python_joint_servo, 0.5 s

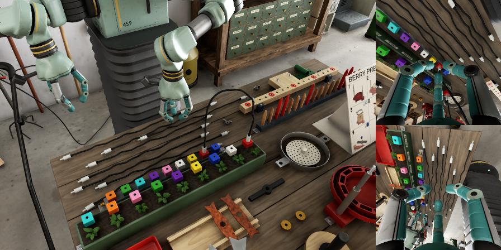R joints 94 73 -75 124 -121 114 39, 411 -339 299, 21 10 -97, -90 42 -15, 36, tips 0 -27 146, 22 13 146, -22 13 146. L joints 100 0 -105 75 -104 94 -151, 517 -66 205, 0 0 -100, -97 26 0, 22, tips 0 19 147, 16 -10 147, -16 -10 147. Torso joints 370. Base. Camera 1105 -363 802, -62 36 -70, 51 86 0
right.servo_j([1.648, 1.277, -1.305, 2.172, -2.118, 1.984, 0.680])
right.gripper.move(0.036)
right.move_thumb(0.000, -0.027, 0.146)
right.move_index(0.022, 0.013, 0.146)
right.move_middle(-0.022, 0.013, 0.146)
left.servo_j([1.753, 0.001, -1.832, 1.316, -1.822, 1.636, -2.627])
left.gripper.move(0.022)
left.move_thumb(0.000, 0.019, 0.147)
left.move_index(0.016, -0.010, 0.147)
left.move_middle(-0.016, -0.010, 0.147)
torso.move(0.370)
base.move(0.000, 0.000, 0.000)

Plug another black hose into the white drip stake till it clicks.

right.servo_j([1.648, 1.277, -1.305, 2.171, -2.118, 1.984, 0.680])
right.move_index(0.022, 0.012, 0.146)
right.move_middle(-0.023, 0.013, 0.146)
left.servo_j([1.684, -0.010, -1.858, 1.302, -1.855, 1.579, -2.597])
left.move_index(0.017, -0.010, 0.147)
left.move_middle(-0.017, -0.010, 0.147)
base.move(0.000, 0.000, -0.001)
